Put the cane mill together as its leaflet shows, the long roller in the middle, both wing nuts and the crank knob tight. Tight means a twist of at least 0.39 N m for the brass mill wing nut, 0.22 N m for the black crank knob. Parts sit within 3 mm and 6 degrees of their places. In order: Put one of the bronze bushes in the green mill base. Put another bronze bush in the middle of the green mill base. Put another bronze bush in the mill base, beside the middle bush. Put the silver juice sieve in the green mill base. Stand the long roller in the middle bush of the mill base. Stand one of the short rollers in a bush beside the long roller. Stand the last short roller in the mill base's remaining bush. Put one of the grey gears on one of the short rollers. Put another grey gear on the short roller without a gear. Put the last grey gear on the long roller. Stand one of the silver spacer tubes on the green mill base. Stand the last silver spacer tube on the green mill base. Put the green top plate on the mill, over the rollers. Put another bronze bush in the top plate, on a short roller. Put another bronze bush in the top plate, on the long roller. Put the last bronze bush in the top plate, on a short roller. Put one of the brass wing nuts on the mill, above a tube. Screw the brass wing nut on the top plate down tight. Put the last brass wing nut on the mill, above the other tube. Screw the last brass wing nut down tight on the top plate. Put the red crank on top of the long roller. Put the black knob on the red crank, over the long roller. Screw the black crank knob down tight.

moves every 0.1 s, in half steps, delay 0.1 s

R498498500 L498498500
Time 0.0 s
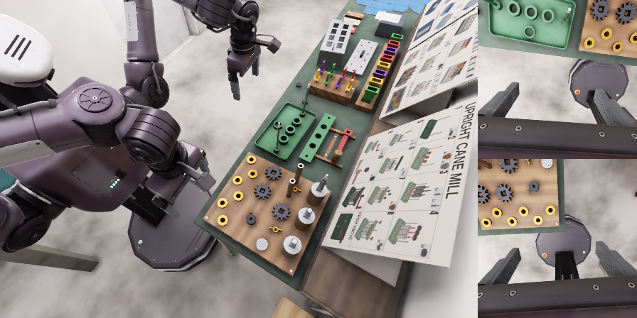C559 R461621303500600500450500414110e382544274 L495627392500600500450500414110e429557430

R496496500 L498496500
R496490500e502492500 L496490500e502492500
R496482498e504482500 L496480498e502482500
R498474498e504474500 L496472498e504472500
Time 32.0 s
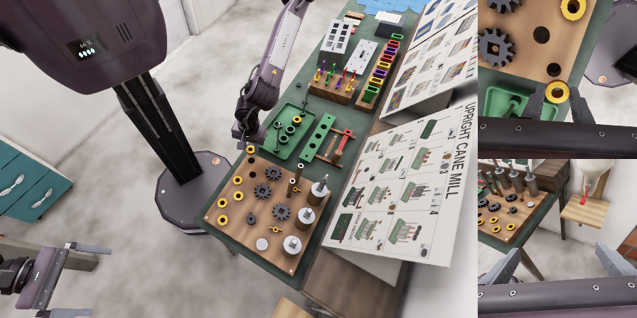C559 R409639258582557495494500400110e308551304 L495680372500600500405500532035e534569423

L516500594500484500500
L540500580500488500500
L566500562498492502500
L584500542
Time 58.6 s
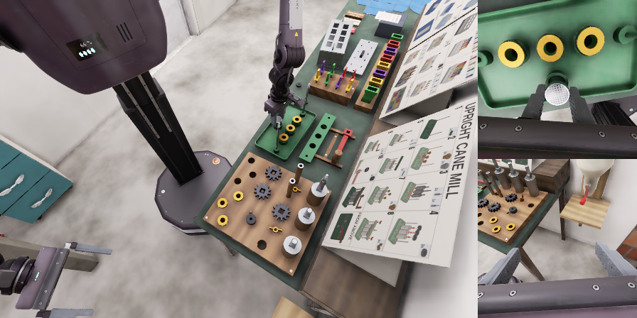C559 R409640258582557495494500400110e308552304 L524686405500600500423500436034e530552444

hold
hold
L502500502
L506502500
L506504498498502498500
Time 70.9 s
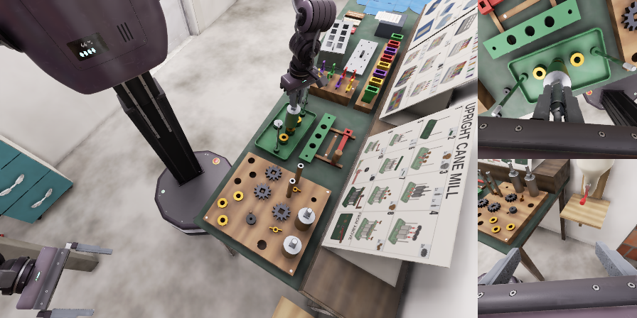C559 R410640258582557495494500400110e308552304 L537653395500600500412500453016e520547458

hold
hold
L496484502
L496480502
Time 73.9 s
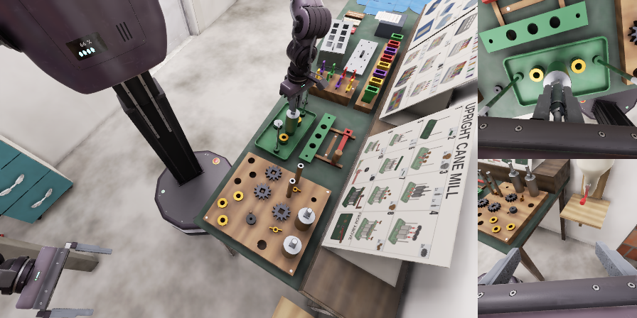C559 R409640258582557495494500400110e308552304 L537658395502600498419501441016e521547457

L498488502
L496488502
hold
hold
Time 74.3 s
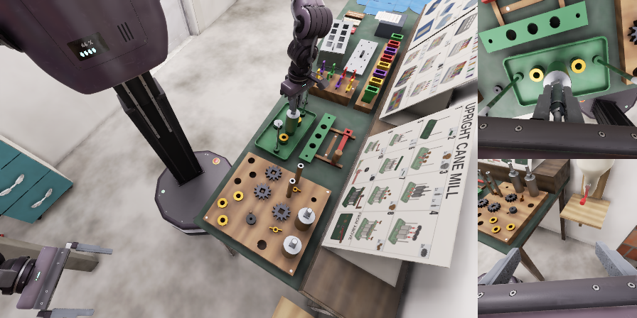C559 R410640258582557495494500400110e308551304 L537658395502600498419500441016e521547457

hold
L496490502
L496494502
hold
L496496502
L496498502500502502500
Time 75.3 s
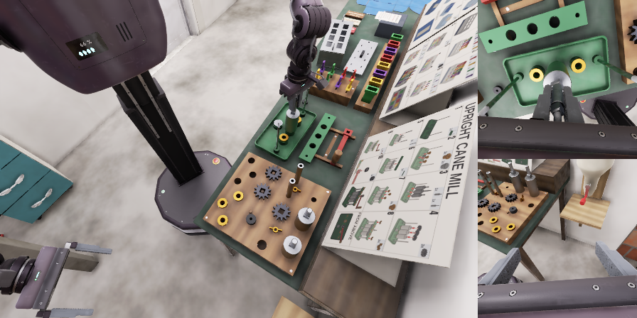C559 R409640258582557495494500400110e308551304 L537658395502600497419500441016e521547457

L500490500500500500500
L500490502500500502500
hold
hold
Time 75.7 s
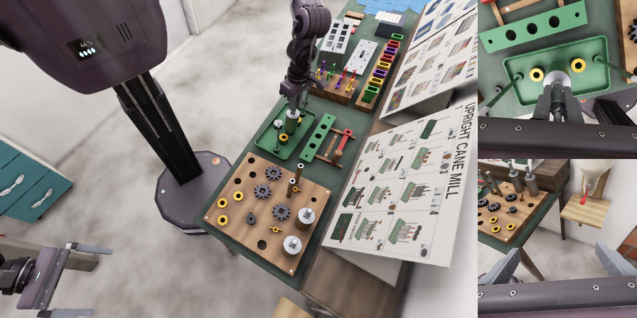C559 R410640258582557495494500400110e308552304 L537658395501600498419500442016e521547457

hold
hold
L496492500
hold
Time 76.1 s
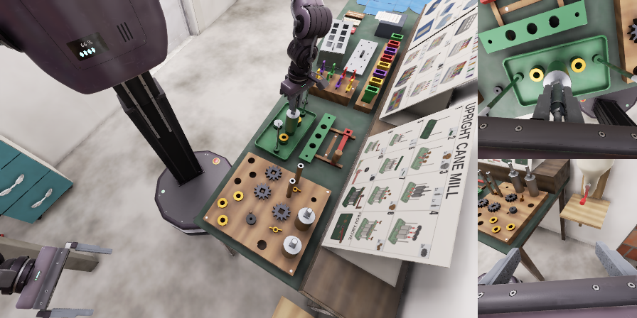C559 R409640258582557495494500400110e308551304 L537658395502600498419500442016e521547457

L496494502
hold
hold
L498494500
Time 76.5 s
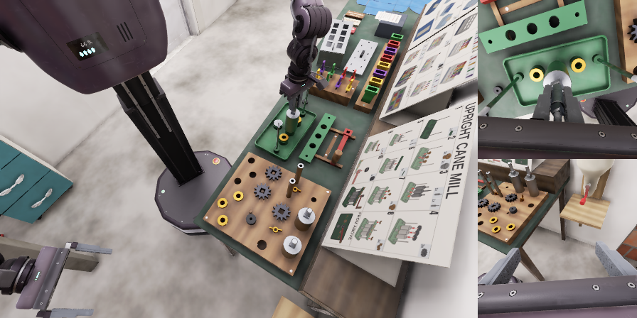C559 R409640258582557495494500400110e308551304 L537658395502600498419500442016e521547457

hold
hold
L498496498
L496494498
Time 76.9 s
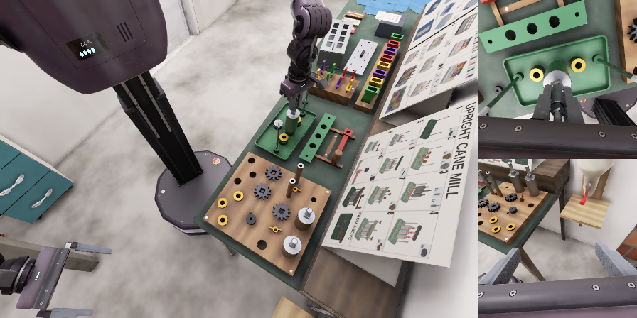C559 R409640258582557495494500400110e308551304 L537658395502600498419500442016e522547457

L496494500
L494494502
L496494504
hold
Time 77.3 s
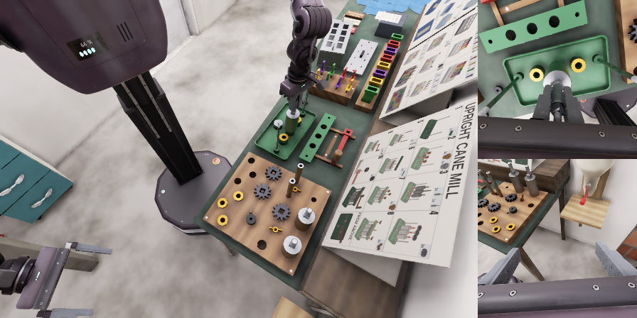C559 R410640258582557495494500400110e308552304 L537658395502600498419501442016e521547457

hold
L498494504
L500494504
L500494502
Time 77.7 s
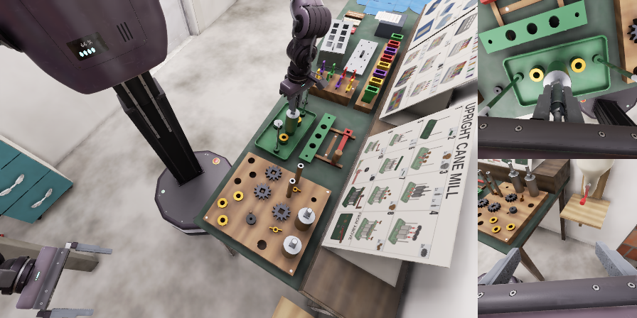C559 R409640258582557495494500400110e308551304 L537658396502600497419500442016e521547458

L500496500
L502494500
L502494498
hold
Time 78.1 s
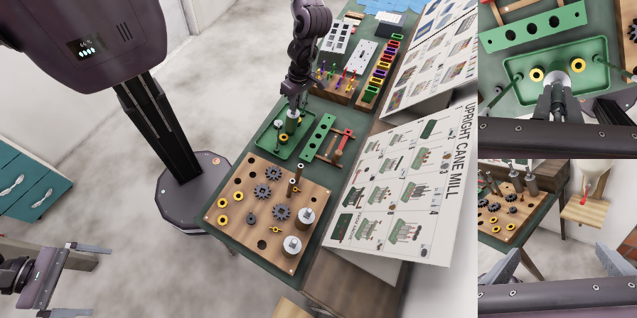C559 R409640258582557495494500400110e308551304 L537658395501600498419499442016e522547457

L500494498
L498494496
L496494496
hold
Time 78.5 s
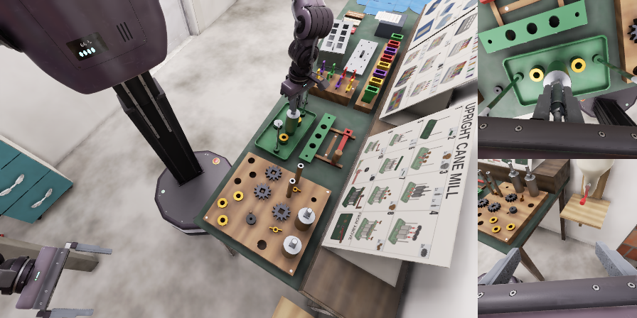C559 R409640258582557495494500400110e308552304 L537658395501600499419500442016e522547456

L494494498
hold
L492494500
hold
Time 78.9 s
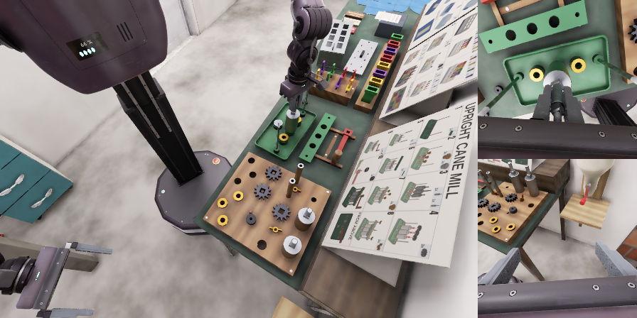C559 R409640258582557495494500400110e308552304 L537658395502600499419501442016e522547456

L492494502
L492494504
L492494504
L492496506
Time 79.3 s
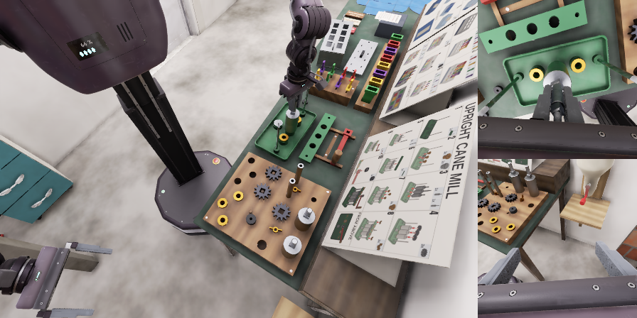C559 R410640258582557495494500400110e308551304 L536658395503600498419501442016e521547457

L494494506
L494494508
hold
L496496506
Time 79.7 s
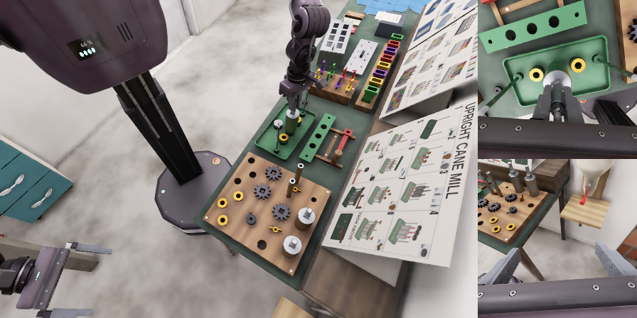C559 R409640258582557495494500400110e308551304 L536658396502600497419500442016e520546458

L498496506
L500494506
hold
L502496504
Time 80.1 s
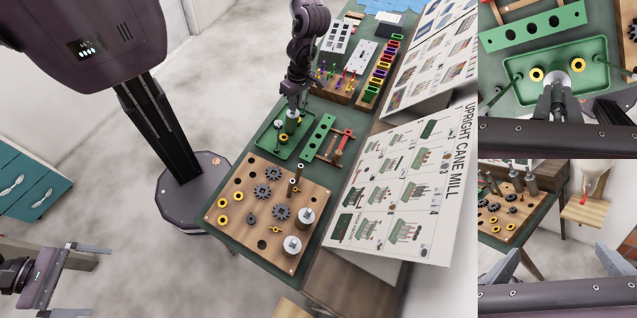C559 R409640258582557495494500400110e308551304 L537658396502600497419500442016e520546458

L504496502
L504494502
L506494500
hold
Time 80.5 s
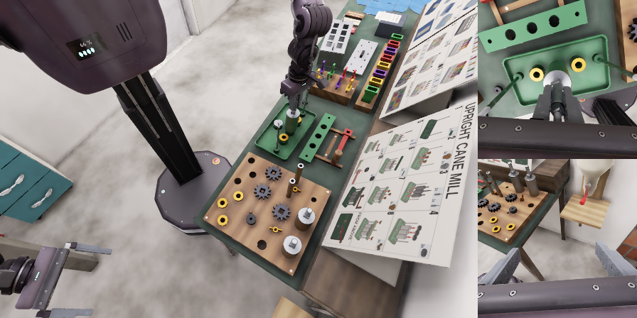C559 R409640258582557495494500400110e308551304 L537658396501600497419499442016e521546457

L504496498
L502494496
L500494494
hold
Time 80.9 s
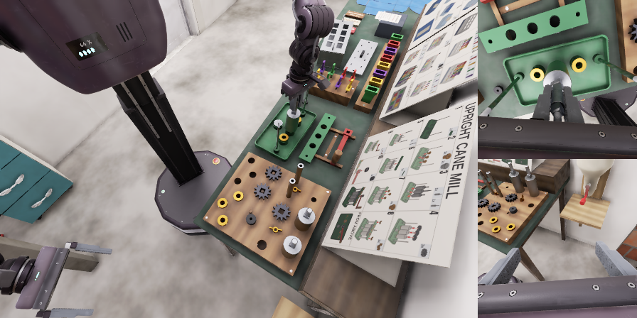C559 R409640258582557495494500400110e308552304 L537658395500600499419500442016e522547456

L500494494
L498494492
L496494492
L496494494
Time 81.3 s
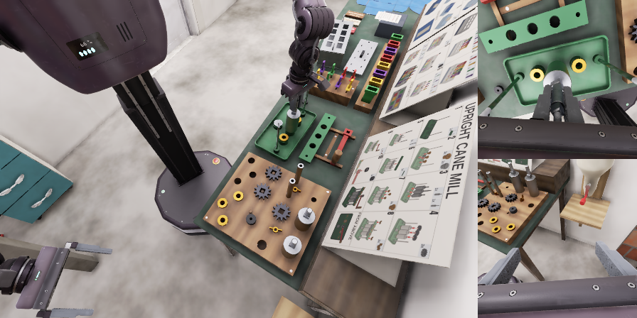C559 R409640258582557495494500400110e308552304 L537658395501600499419501442016e523547455

L494494494
L494494496
L492494496
L492492496
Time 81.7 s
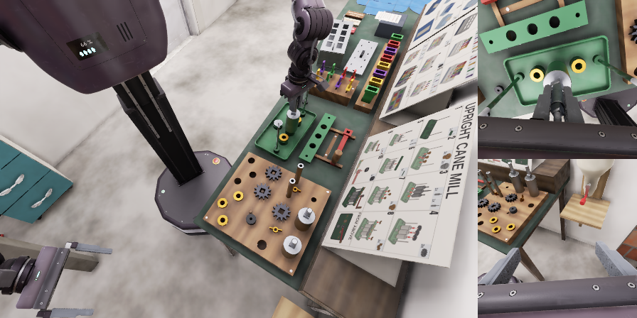C559 R410640258582557495494500400110e308552304 L537658395502600500419502442016e523547455

L490494498
hold
L490494500
L490492502
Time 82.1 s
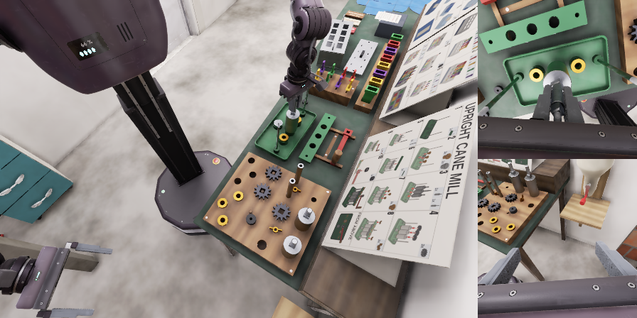C559 R410640258582557495494500400110e308551304 L536658395503600499419502442016e522547456

L490494502
L492494502
L490494504
L490494506
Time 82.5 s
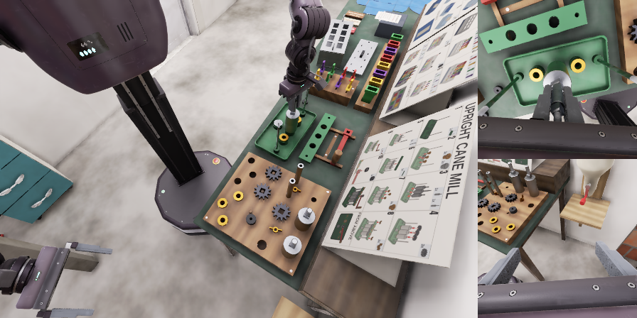C559 R410640258582557495494500400110e308551304 L536658395503600498419501442016e521546457

L492494506
L494494506
L496496506
hold
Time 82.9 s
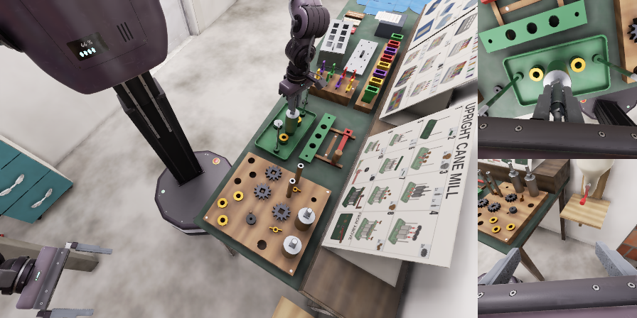C559 R409640258582557495494500400110e308551304 L536658396503600497419501442016e521546458

L496494506
L498494506
L500496506
L500496504
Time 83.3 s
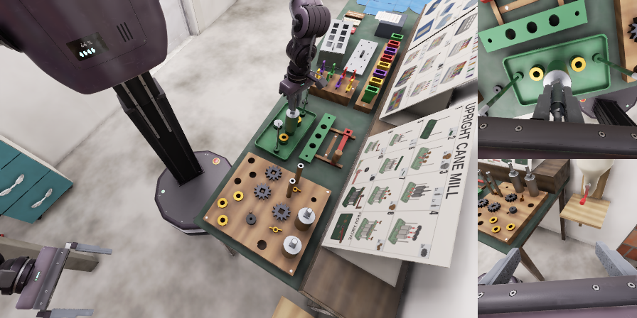C559 R409640258582557495494500400110e308551304 L536658396501600497419500442016e521546458

L502494504
L504494502
L504494502
L506496500
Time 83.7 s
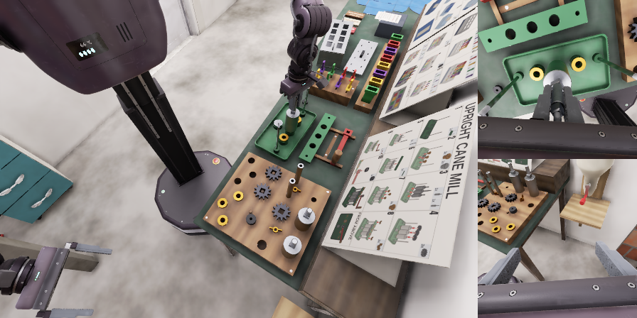C559 R409640258582557495494500400110e308551304 L537658396501600498419499442016e521546457

L506494498
L504494496
L504494496
L504494494
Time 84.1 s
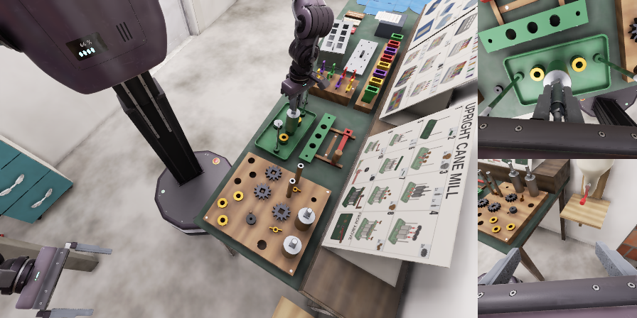C559 R409640258582557495494500400110e308552304 L537658396500600499419499442016e522546456

hold
L502494492
L502494490
L500492492
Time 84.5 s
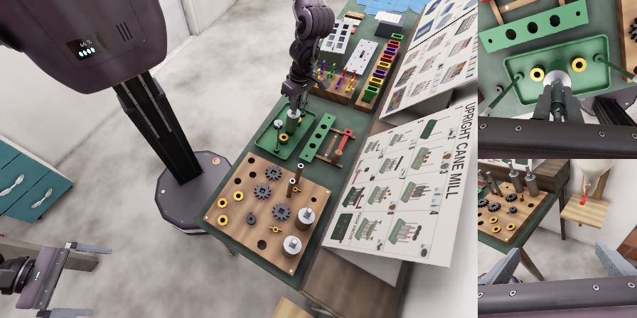C559 R409640258582557495494500400110e308552304 L537658395500600499419500442016e523547455

L498492494
L496494494
L494494494
L494492496
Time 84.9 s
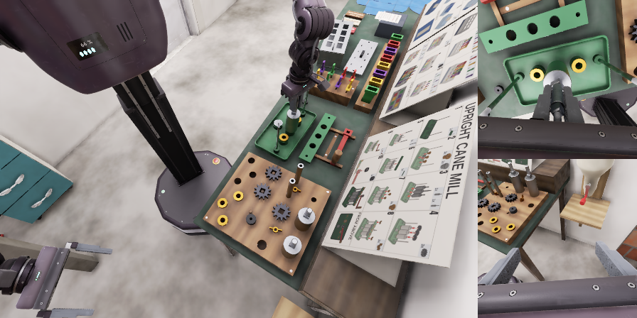C559 R409640258582557495494500400110e308552304 L537658395501600500419501442016e523547455

L492492496
L494492498
L494494502
L496494502
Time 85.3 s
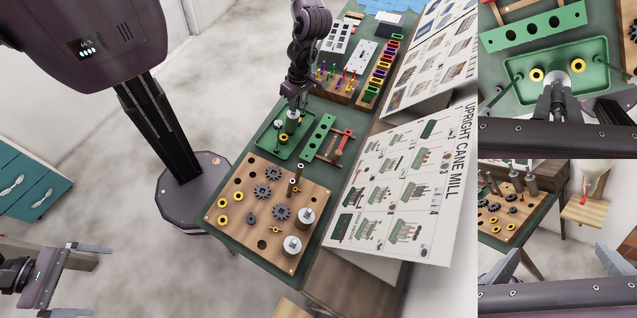C559 R410640258582557495494500400110e308551304 L537658395502600499419501442016e522546456

hold
L496492500500504502500
L496494502
L498494502500498500500
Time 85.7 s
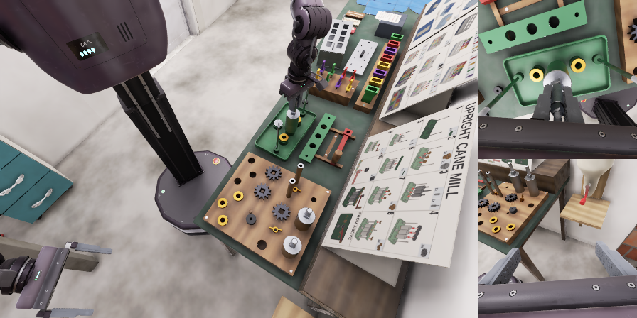C559 R409640258582557495494500400110e308551304 L537658395502600498418500443016e522546456

L496494502500494500500
L498494504500494500500
L498494504500500502500
L500494502500506500500
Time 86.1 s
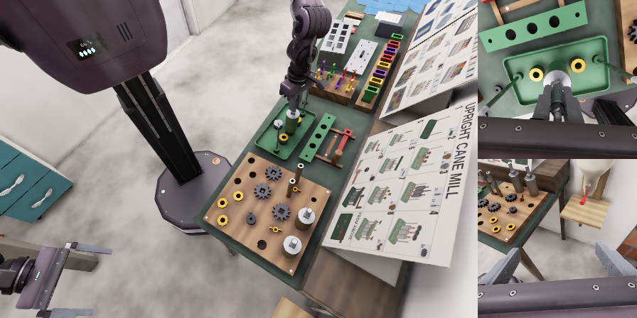C559 R409640258582557495494500400110e308551304 L537658395502600498419500441016e521546457

L498494500502508500500
L498494500502500500500
L498494500500494500500
L498494500500494500500
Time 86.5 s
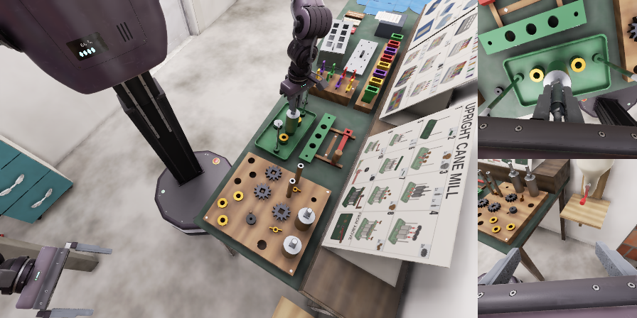C559 R409640258582557495494500400110e308551304 L537658395502600498418500442016e522546456

L498494500500498500500
L498494502500504500500
L498494500500508500500
L496496500500504500500
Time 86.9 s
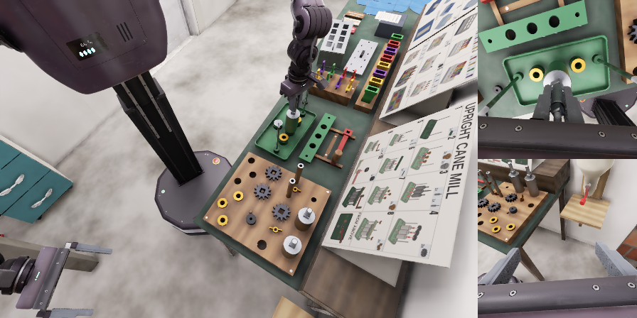C559 R409640258582557495494500400110e308551304 L537658395501600498418500443016e522546456

L496494502500496500500
L496494502500492500500
hold
L498494502500504500500
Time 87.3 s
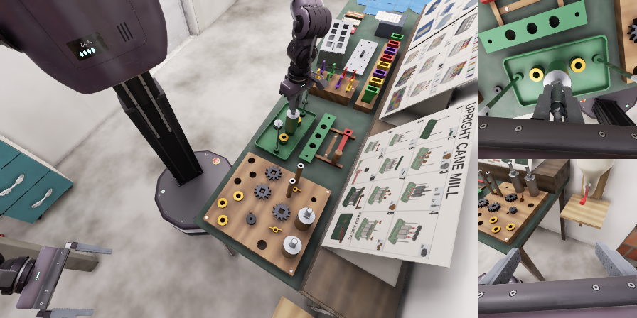C559 R409640258582557495494500400110e308552304 L537658395502600498419500441016e522546457

L498494504500508500500
L500494502
L500494502502496500500
L498494502502492500500
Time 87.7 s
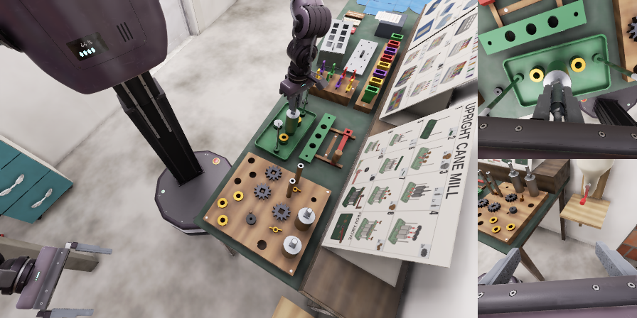C559 R409640258582557495494500400110e308551304 L537658395502600497418500443016e522546457

L500496502
L500494500500502500500
L500494500500506500500
L500494500500506500500
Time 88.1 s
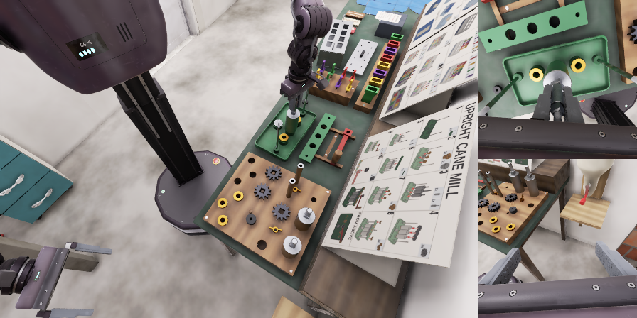C559 R409640258582557495494500400110e308551304 L537658395501600498419500442016e522546456

L498496498500500500500
L496494498500494498500
L496494498500494498500
L496494498500500500500
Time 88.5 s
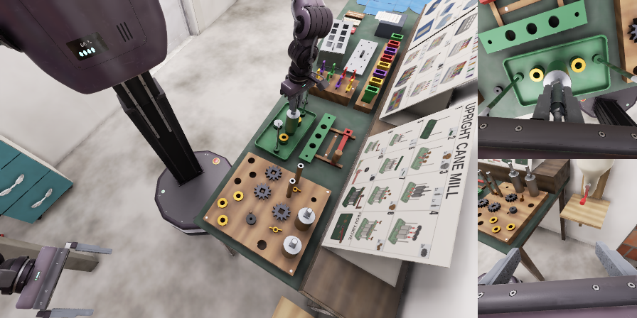C559 R409640258582557495494500400110e308552304 L537658395502600498419500441016e522546456

L496494500500506500500
L494494502498506500500
hold
L494494504500496502500
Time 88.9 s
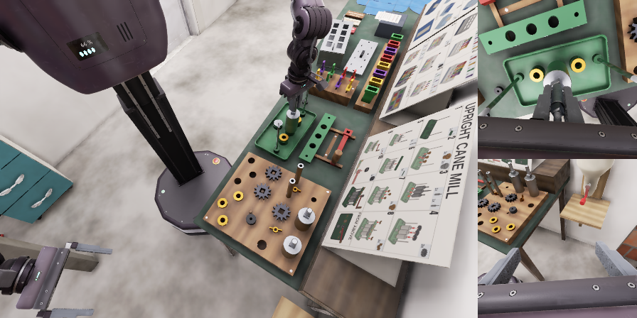C559 R410640258582557495494500400110e308551304 L537658395502600498418501443016e522546456

L494494504500492502500
L494496504500496502500
L496494504500504502500
L498494504502508502500
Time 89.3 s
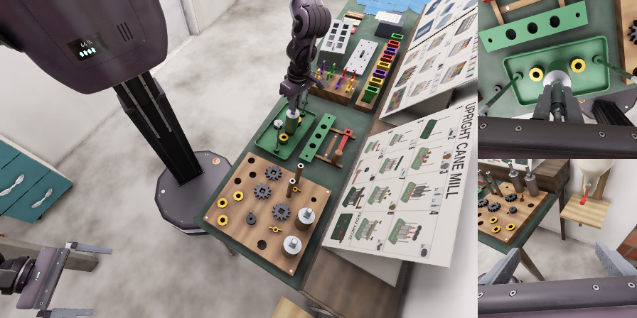C559 R409640258582557495494500400110e308551304 L536658395502600497419500441016e521546457

L498494504
L498496504502496500500
L500494504500492500500
L502494504
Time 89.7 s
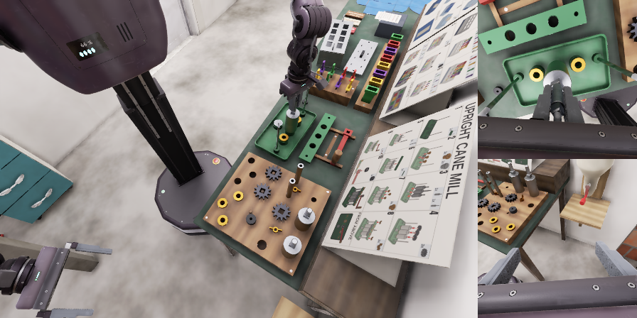C559 R409640258582557495494500400110e308551304 L536658396502600497419500442016e521546457

L504494500502504500500
L502496500502508500500
L502494498
L500494496500498498500
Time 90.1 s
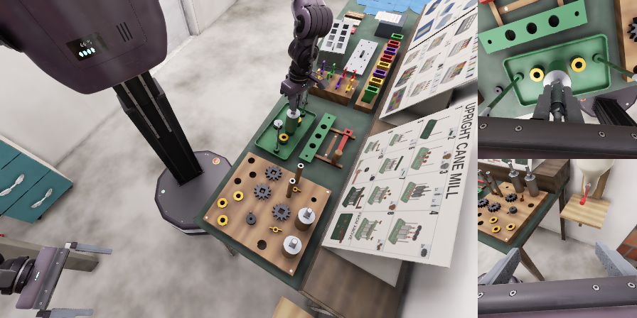C559 R409640258582557495494500400110e308551304 L537658396501600498418499443016e522546456

L500494496500494498500
L500494496500494498500
L498494494498500498500
L498494496498506498500
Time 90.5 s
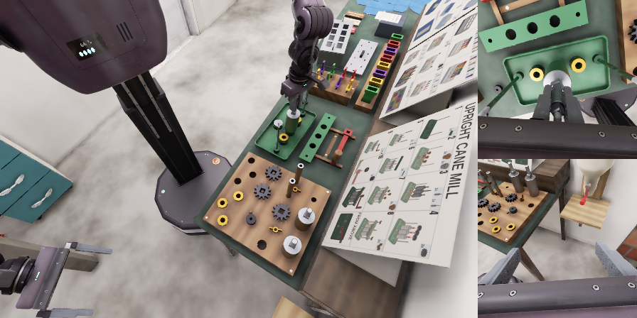C559 R409640258582557495494500400110e308552304 L537658395501600499419500441016e523546455

L496494498498506498500
L494494498498502500500
L494494498498496500500
L492494498498494500500
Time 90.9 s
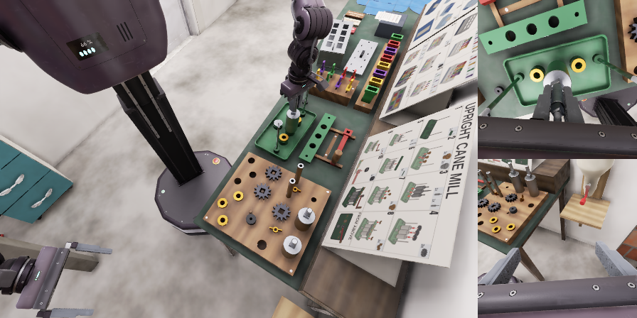C559 R409640258582557495494500400110e308552304 L537658395502600499418501442016e523546455

L492494500498498500500
L492494500498506502500
L494494502498508502500
L492494504498502502500
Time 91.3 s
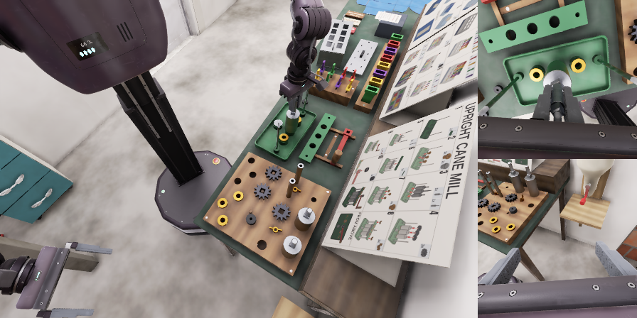C559 R410640258582557495494500400110e308551304 L536658395502600499418501443016e522546456

L492494502498496502500
L492494502500494502500
L492494504
L494494504500504502500
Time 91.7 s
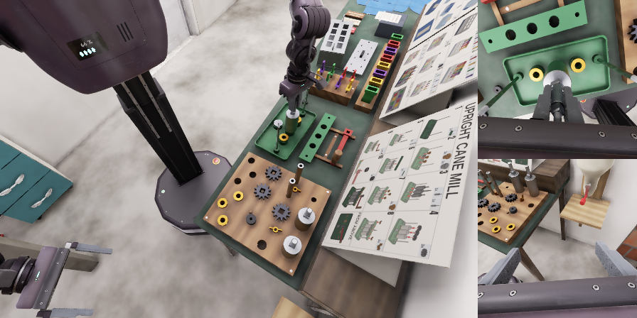C559 R409640258582557495494500400110e308551304 L536658395503600498419501441016e522545457

L496494504500508502500
L496494506
L498494506502496502500
L498494506502492502500
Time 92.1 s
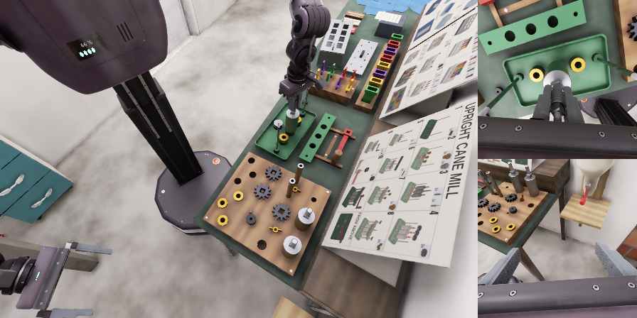C559 R409640258582557495494500400110e308551304 L536658396502600497418500443016e521545457

hold
L500496504502502500500
L502494502502506500500
L502494502502506500500
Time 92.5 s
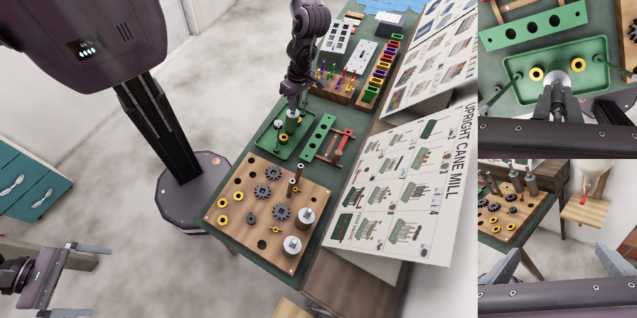C559 R409640258582557495494500400110e308551304 L537658396501600497418500442016e521545457

hold
hold
L500490504500498498500
L500484504500496498500
